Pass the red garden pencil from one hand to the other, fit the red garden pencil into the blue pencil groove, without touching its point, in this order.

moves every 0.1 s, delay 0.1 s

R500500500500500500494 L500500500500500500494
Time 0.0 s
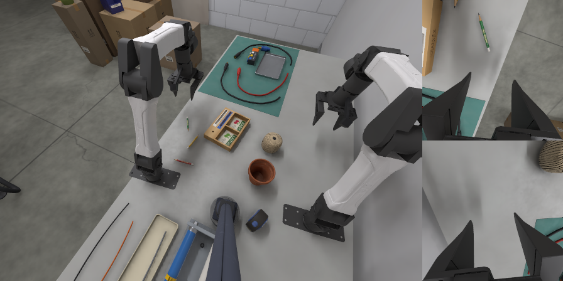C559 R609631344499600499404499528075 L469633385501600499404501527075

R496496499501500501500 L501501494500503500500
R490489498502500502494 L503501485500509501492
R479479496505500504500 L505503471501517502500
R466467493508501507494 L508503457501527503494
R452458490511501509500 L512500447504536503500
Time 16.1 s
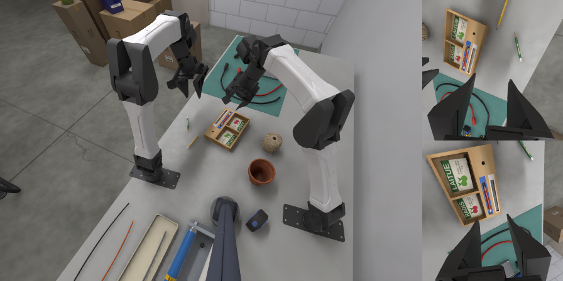C559 R519624367478595524421469552050 L481622375532594491412533534060

hold
hold
hold
hold
hold
hold
hold
hold
hold
hold
hold
hold
hold
hold
hold
hold
hold
hold
hold
hold
hold
hold
hold
hold
hold
hold
hold
hold
hold
hold
hold
hold
hold
hold
hold
hold
hold
hold
hold
hold
hold
hold
hold
hold
hold
hold
hold
R503489500
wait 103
done
